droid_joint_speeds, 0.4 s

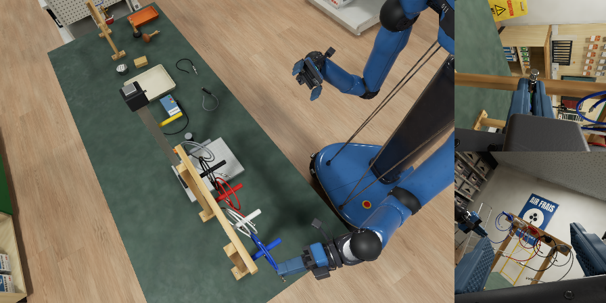R joints 19 -8 141 96 -59 81, 439 -137 375, 58 70 42, 35 -67 65, 94. L joints 18 27 102 28 -58 55, 741 339 275, 97 -10 -24, 20 -26 94, 8. Torso joints 574. Camera 813 390 1091, -6 -48 -87, -93 34 -12

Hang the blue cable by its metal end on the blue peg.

[0.00, 0.00, 0.00, 0.00, 0.00, 0.00, 0.00, 0.03, -0.10, -0.10, 0.14, 0.15, 0.11, 1.00, 0.000]
